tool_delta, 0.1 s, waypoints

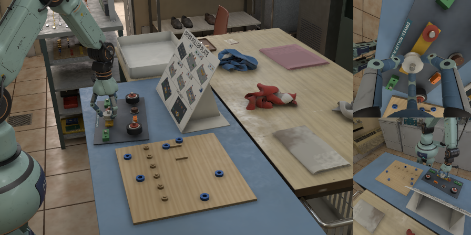R -296 779 1529, -1 100 1, 99 1 13, 40, tips 0 -27 146, 25 14 146, -25 14 146. Base. Camera 1685, -2 47 88, 100 4 0

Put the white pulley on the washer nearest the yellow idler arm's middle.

R500500500500500500486t500513495i482490492m518491492 B500500500
